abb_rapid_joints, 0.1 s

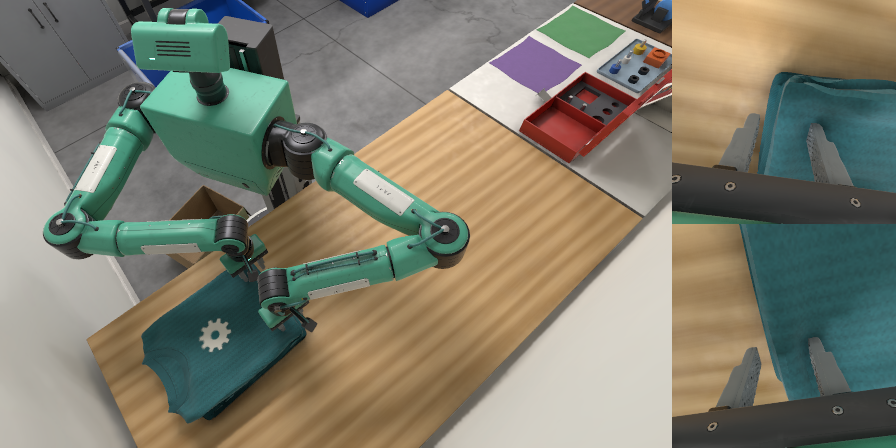R joints 88 -8 -94 106 -93 88 53, 335 169 899, 1 -1 -100, 88 -48 1, 46. L joints 93 73 -99 131 86 -84 -61, 423 326 899, 1 -1 -100, 87 -49 1, 46. Torso joints 580. Base. Camera 647 615 1900, -45 -24 -86, -37 93 -7
T_ROB_R: MoveAbsJ [88.0,-7.6,-93.5,106.4,-93.2,87.8,52.7], vmax, fine, tool0;
T_ROB_R: g_MoveTo 46.3;
T_ROB_L: MoveAbsJ [92.8,73.1,-98.9,130.9,86.0,-84.1,-61.4], vmax, fine, tool0;
T_ROB_L: g_MoveTo 46.1;
Set_torso [580.3];
Set_base [0.0,0.0,0.0];

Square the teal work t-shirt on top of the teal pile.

T_ROB_R: MoveAbsJ [87.8,-7.4,-93.6,106.3,-93.1,87.6,52.4], vmax, fine, tool0;
T_ROB_R: g_MoveTo 46.4;
T_ROB_L: MoveAbsJ [92.6,72.8,-99.2,130.6,86.1,-84.3,-61.5], vmax, fine, tool0;
T_ROB_L: g_MoveTo 46.2;
